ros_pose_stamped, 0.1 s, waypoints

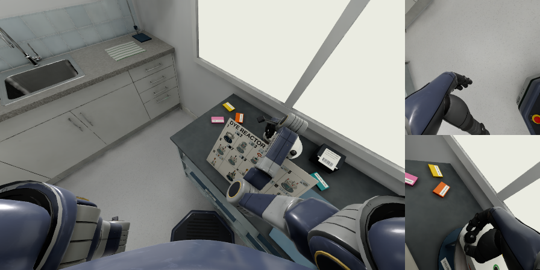R 535 -325 979, 0 0 -100, 95 -32 0, 24, tips 13 27 124, 26 65 125, 4 67 125, -10 43 56, -22 42 51. L 29 468 594, -38 -44 -81, -38 -72 57, 96, tips 15 12 123, 21 -106 124, 4 -106 125, -13 -107 122, -28 -104 102. Base. Camera 104 4 1570, 57 2 -82, 4 -100 0
right_pose: {position: {x: 0.5351, y: -0.3254, z: 0.9792}, orientation: {x: -0.813, y: -0.583, z: 0.001, w: 0.001}}
right_gripper: {position: 0.0238}
right_thumb: {thumb_x: 0.0133, thumb_y: 0.0273, thumb_z: 0.1240}
right_index: {index_x: 0.0257, index_y: 0.0653, index_z: 0.1253}
right_middle: {middle_x: 0.0044, middle_y: 0.0669, middle_z: 0.1253}
right_ring: {ring_x: -0.0105, ring_y: 0.0426, ring_z: 0.0556}
right_little: {little_x: -0.0219, little_y: 0.0419, little_z: 0.0510}
left_pose: {position: {x: 0.0288, y: 0.4676, z: 0.5939}, orientation: {x: 0.919, y: -0.248, z: -0.134, w: 0.276}}
left_gripper: {position: 0.0960}
left_thumb: {thumb_x: 0.0151, thumb_y: 0.0120, thumb_z: 0.1231}
left_index: {index_x: 0.0211, index_y: -0.1057, index_z: 0.1242}
left_middle: {middle_x: 0.0040, middle_y: -0.1062, middle_z: 0.1253}
left_ring: {ring_x: -0.0125, ring_y: -0.1069, ring_z: 0.1215}
left_little: {little_x: -0.0281, little_y: -0.1044, little_z: 0.1022}
base: {forward: 0.0000, left: 0.0000, turn_left: 0.000}

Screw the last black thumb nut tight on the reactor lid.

right_pose: {position: {x: 0.5356, y: -0.3251, z: 0.9794}, orientation: {x: -0.689, y: -0.725, z: 0.002, w: 0.001}}
right_gripper: {position: 0.0258}
right_thumb: {thumb_x: 0.0134, thumb_y: 0.0260, thumb_z: 0.1240}
right_index: {index_x: 0.0257, index_y: 0.0665, index_z: 0.1253}
right_middle: {middle_x: 0.0044, middle_y: 0.0673, middle_z: 0.1253}
right_ring: {ring_x: -0.0097, ring_y: 0.0422, ring_z: 0.0558}
right_little: {little_x: -0.0207, little_y: 0.0402, little_z: 0.0528}
left_pose: {position: {x: 0.0288, y: 0.4673, z: 0.5943}, orientation: {x: 0.919, y: -0.245, z: -0.135, w: 0.279}}
base: {forward: 0.0000, left: 0.0001, turn_left: 0.001}
